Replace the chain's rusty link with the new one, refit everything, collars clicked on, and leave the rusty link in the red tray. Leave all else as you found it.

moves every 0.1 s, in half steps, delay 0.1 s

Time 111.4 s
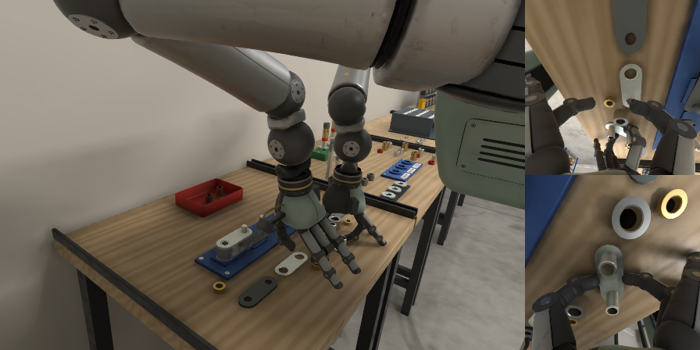C521 R551600420500600501598500518028t500474629i523600631m500520630r477600631e564490481 L527591389518598507435507576045t500532629i523400631m500470630r477397629e467485339

R502482498
R500476498500502500500t500505498i500499501m500493497r500498502
R488470501500508500500t500506498m500492496r500497503
R474464503500516500500i500499500m500491496r500496503
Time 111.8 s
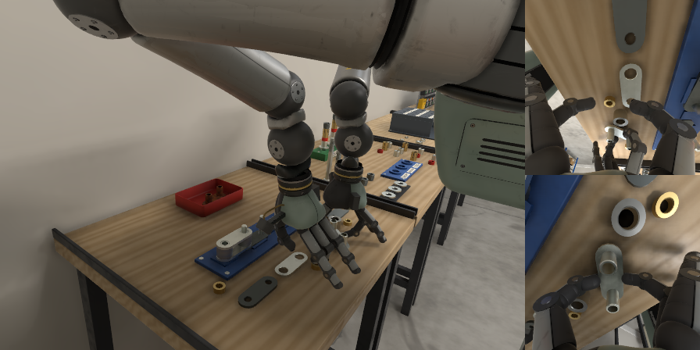C521 R551596420500600500599500517027t500475629i523599633m500520631r477598633e565487481 L527591389518598507435507576045t500532629i523400631m500470630r477397629e467485339

R457466505500526500500t500507497i500499501m500490495r500498501
R445474506500532500500i500499501m500489495r500499501
R443478506500534500500t500508496i500496503m500488494r500498501e491484487
R441478506500536500500i500499501m500487494r500497502e491484489
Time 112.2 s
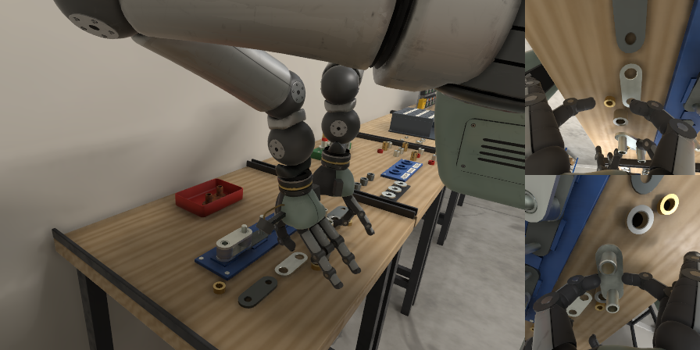C521 R541589421500600500600500497027t500475629i523598634m500520631r477596635e564483480 L527591389518598507435507576045t500532629i523400631m500470630r477397629e467485339

R441478508500536500500t500509496i500499500m500486493r500499501e489490487
R443478508500536500500i500499501m500485493r500498501
R443478508500536502500
R443478508502536502500t500511495i500496502m500484492r500499500
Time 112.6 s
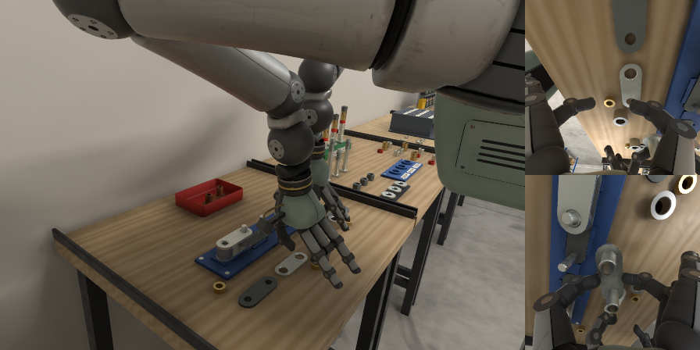C521 R528585423501600500595499469027t500475630i523596635m500519631r477592638e562481477 L527591389518598507435507576045t500532629i523400631m500470630r477397629e467485339

R443478506502536500500i500499500m500483491r500498501
R445482506500534500500t500512494i500499500
R457492505500526502500i500496502m500482490r500497502
R472502503500518502500
